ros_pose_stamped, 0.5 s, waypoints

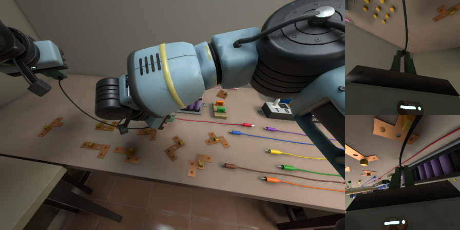R 540 -28 864, 40 -58 -71, 83 56 0, 11. L 620 296 1000, 69 18 -70, -27 96 -2, 11. Base. Camera 237 -8 1170, 71 -8 -70, -10 -99 0
right_pose: {position: {x: 0.5398, y: -0.0283, z: 0.8641}, orientation: {x: 0.433, y: 0.817, z: -0.178, w: 0.338}}
right_gripper: {position: 0.0110}
left_pose: {position: {x: 0.6205, y: 0.2956, z: 1.0004}, orientation: {x: -0.131, y: 0.914, z: 0.046, w: 0.382}}
left_gripper: {position: 0.0109}
base: {forward: 0.0000, left: 0.0000, turn_left: 0.000}

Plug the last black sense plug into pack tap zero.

right_pose: {position: {x: 0.5239, y: -0.0445, z: 0.9214}, orientation: {x: 0.609, y: 0.731, z: -0.137, w: 0.277}}
right_gripper: {position: 0.0000}
left_pose: {position: {x: 0.5874, y: 0.2525, z: 1.0176}, orientation: {x: -0.393, y: 0.858, z: 0.026, w: 0.330}}
left_gripper: {position: 0.0000}
base: {forward: 0.0000, left: 0.0002, turn_left: 0.001}
